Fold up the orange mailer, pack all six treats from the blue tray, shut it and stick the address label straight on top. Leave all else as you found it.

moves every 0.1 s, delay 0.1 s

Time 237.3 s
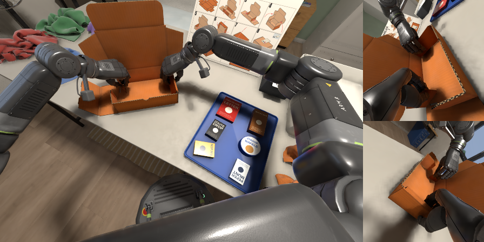C562 R492607357495597523402499482010t515536623i520560624m504561625r488561621l473560609e584560314 L441603348487594531413504452000t516461624i521448625m505450623r489451619l473448609e384578261

Rr500495498
hold
hold
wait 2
Rt503517494i500490497m500494498
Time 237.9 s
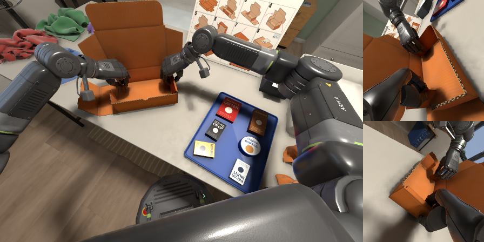C562 R492607357495597523402499481008t515536623i520559624m504560625r488560621l472560609e584560314 L440603348487594531413504451000t516461624i521448625m505450623r489452619l473448609e384578261

Rt503512496i500493498m500495498r500497499
Rt502509497i500494498m500496498
Rt502507498i500495498m500497498
Rt501506499i500497499m500498499r500498499
Rt501506499
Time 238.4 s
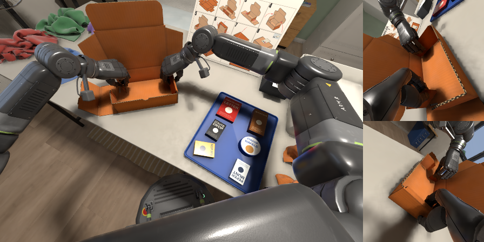C562 R491606357495597523402499481011t515534624i520560624m504560625r487560621l473560609e584560314 L441603348487594531413504451000t516461624i521448625m505450623r489452619l473448609e384578261

Ri500498499r500499500
Rt501506498m500499499
Ri500498499
Rt501505499
